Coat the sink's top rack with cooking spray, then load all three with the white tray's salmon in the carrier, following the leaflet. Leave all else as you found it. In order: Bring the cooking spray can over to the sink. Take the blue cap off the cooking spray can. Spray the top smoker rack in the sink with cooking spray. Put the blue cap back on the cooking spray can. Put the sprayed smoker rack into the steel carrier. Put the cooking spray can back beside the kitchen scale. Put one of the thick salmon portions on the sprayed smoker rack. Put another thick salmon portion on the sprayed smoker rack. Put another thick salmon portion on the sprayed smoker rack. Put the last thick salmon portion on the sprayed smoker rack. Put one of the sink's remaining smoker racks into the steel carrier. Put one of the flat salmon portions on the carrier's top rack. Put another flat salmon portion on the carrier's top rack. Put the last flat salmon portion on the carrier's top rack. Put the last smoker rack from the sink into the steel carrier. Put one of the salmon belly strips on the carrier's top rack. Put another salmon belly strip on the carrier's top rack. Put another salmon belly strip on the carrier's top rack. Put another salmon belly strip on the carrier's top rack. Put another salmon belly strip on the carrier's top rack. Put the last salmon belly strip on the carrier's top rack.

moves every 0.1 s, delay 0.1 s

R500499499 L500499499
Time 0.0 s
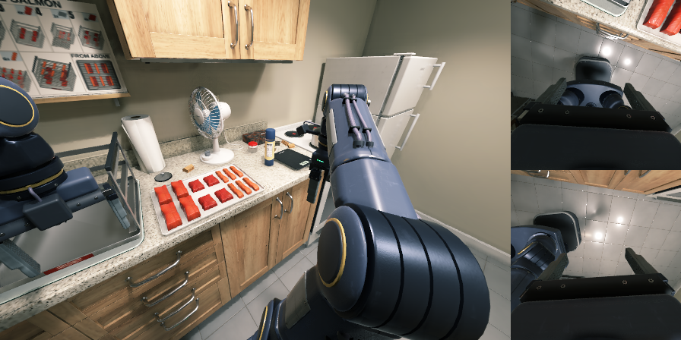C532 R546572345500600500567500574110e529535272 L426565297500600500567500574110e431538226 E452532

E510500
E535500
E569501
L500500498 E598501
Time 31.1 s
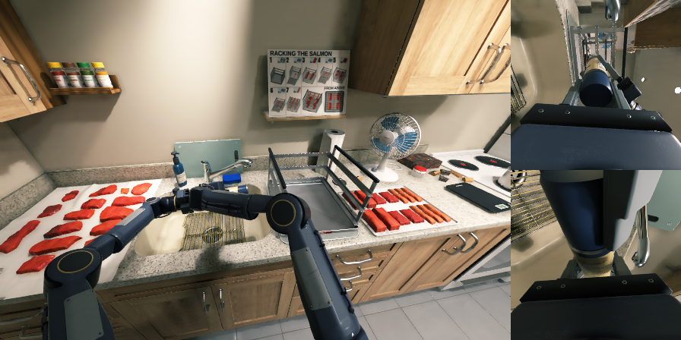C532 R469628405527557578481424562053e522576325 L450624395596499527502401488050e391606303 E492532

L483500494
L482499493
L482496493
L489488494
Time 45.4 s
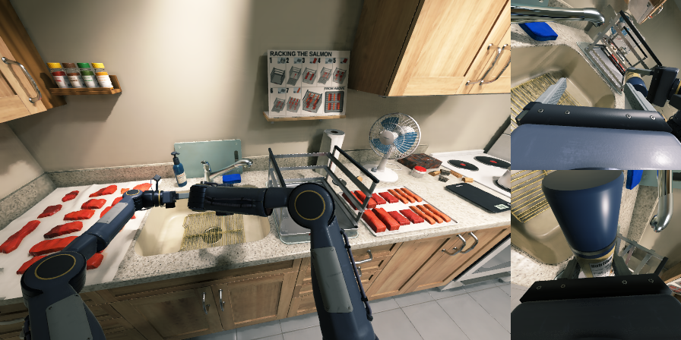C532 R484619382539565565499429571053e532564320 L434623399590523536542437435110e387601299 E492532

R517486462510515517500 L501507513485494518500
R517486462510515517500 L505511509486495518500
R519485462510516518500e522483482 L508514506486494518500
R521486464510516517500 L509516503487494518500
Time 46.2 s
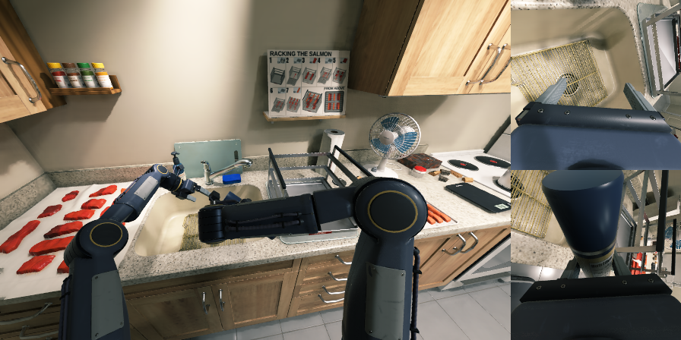C532 R501608352537563568563429532053e552546302 L438636405555579527583451472110e409586310 E492532

R538490474509519514500 L502521494488491517500
R544491476509520513500 L499521492488489517500
R548493480508521512500 L496521490488488517500
R553495484507521511500 L493521488488488516500
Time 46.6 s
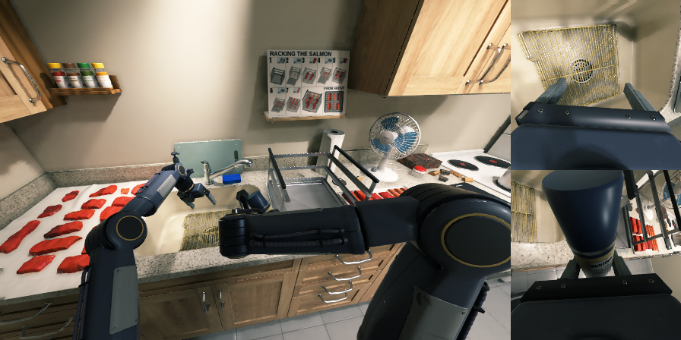C532 R519604342544562565581441502053e563541287 L437645403529594517596472493110e420583314 E492532

R558497488506522510500 L492521487488488515500
R561498490506522509500 L492521487490489514500
R563498490506523509500 L494521489492490512500
R563498490506522509500 L496521492494493508500
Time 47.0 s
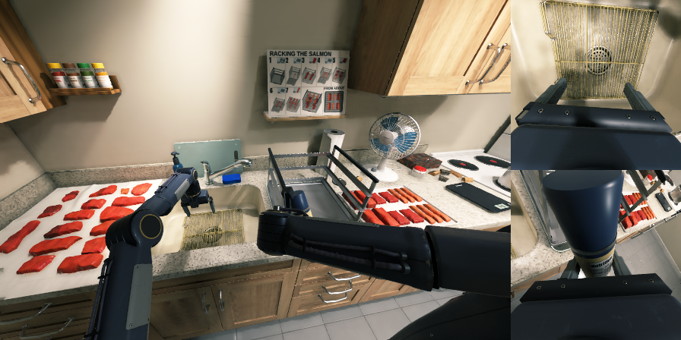C532 R544604337554564555584456469053e574538268 L434655398506600504599493513110e428584317 E492532

R563499491505522509500 L498521495497497504500
R561499491505522509500 L499516498
R560498490505522508500 L499507499500500501500
R561498490506523508500
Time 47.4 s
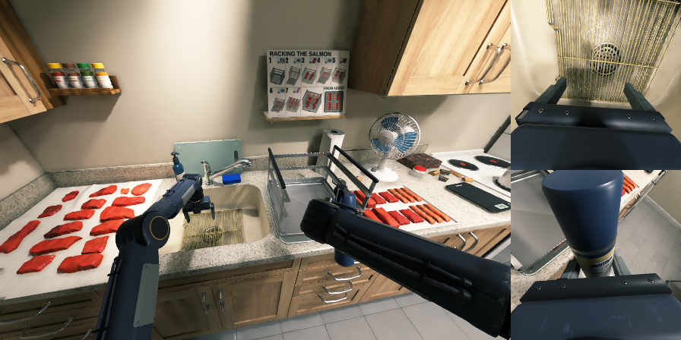C532 R572604333560569540573471438053e577539249 L433663397500600500598500518110e430588320 E492532

R560498491506522509500
R559499492505522509500
R560498492505522508500
R560498492506522508500
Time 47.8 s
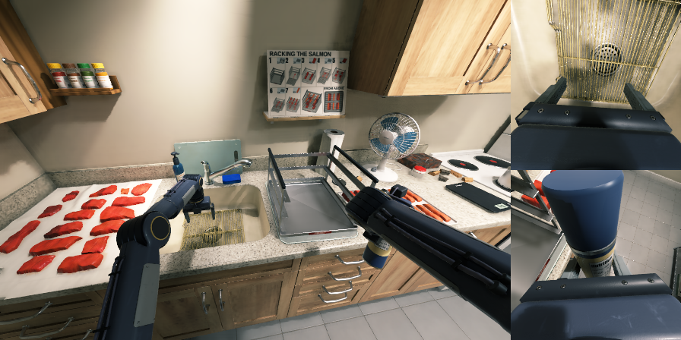C532 R599604330561575524551486415053e574539240 L433663397500600500598500518110e431588320 E492532

R560499491506522508500
R554499492505520507500
R544499494504516506500
R528498497503510504500
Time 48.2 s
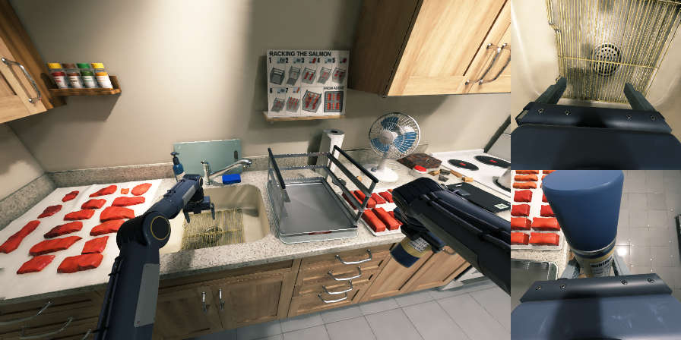C532 R623604326558581512523498403053e572538244 L433663397500600500598500518110e431588320 E492532

R512498498
hold
hold
R499498500500500500500
